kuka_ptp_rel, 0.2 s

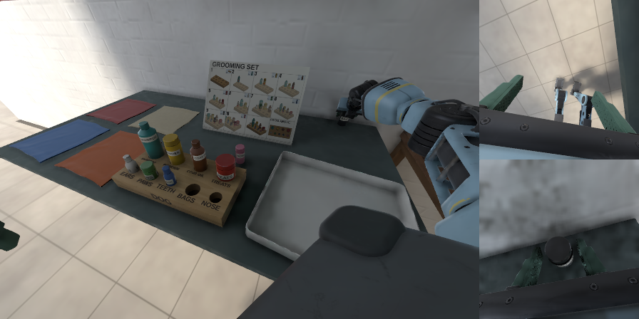R joints 125 75 -100 42 -110 46 -142, 509 -887 52, 34 -62 -71, -87 -50 2, 54. L joints 152 46 -97 109 -68 96 -117, 472 214 180, 0 0 -100, 0 -100 0, 110. Torso joints 295. Base. Head -35 41. Camera 216 -49 403, 61 -44 -66, -58 -81 0

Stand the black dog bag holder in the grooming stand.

R: PTP_REL {A1 -0.04, A2 -0.08, A3 -0.02, A4 -0.03, A5 -0.07, A6 -0.01, A7 0.03}
R: GRIP(50.5)
